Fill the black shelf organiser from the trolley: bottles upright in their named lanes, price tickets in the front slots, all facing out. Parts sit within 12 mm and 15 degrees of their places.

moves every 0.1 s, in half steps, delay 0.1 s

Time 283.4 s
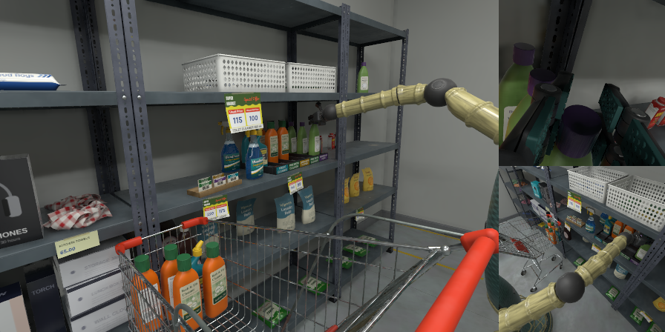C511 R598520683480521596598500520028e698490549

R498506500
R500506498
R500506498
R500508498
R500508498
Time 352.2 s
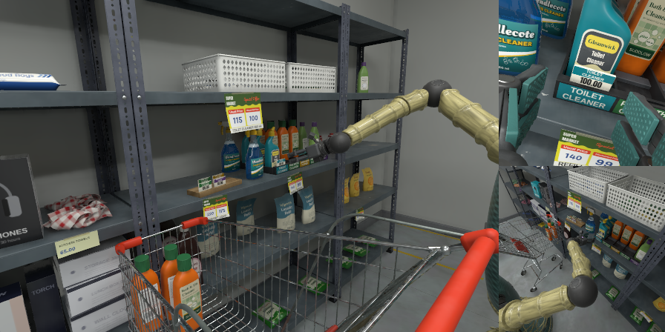C511 R553556576433535566571501571073e701491561

R406506425495496494500
R402508419495496494500
R402508419495496494500
R402506419495496494500
R402506419495496494500
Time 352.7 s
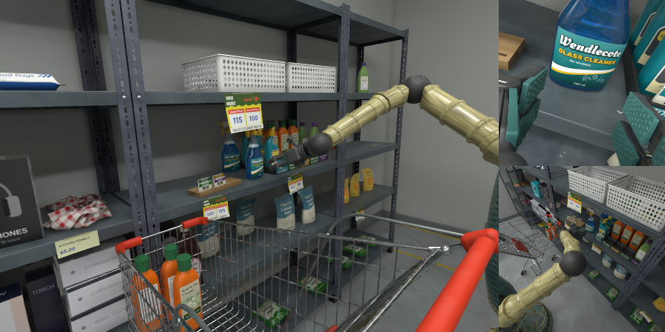C511 R526559554434542562568500573073e673486551

R404508419495496494500
R404508419495494494500e407512449
R402506421495494494500e409518449
R401508433495496494500e410522446
R400510447496496496500e415528448
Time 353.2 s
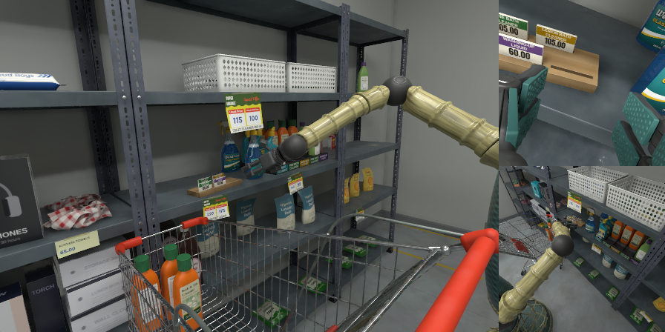C511 R499561532434548558566500575073e645487536

R403514471e423538455
R411512495e434544464
R432510505
R456506506
R480500506
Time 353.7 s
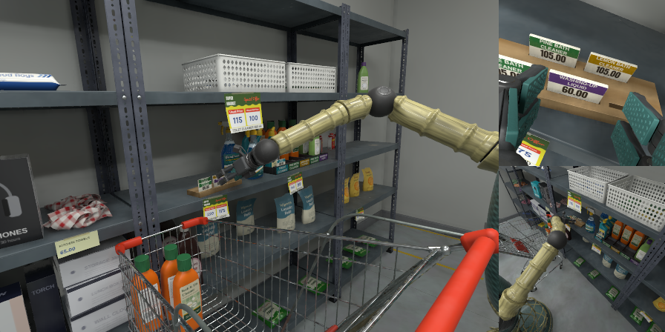C511 R476564527434551556565500576073e625497523

hold
hold
R500498502
R498500502
R489504509
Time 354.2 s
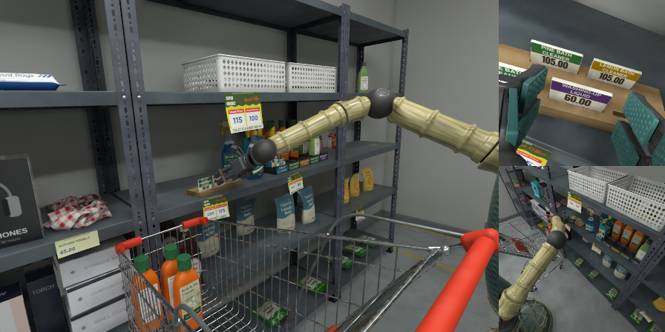C511 R474564528434550556565500576073e623498522

R479508516
R476508520
R476508518
R479504516
R483500514e490516499
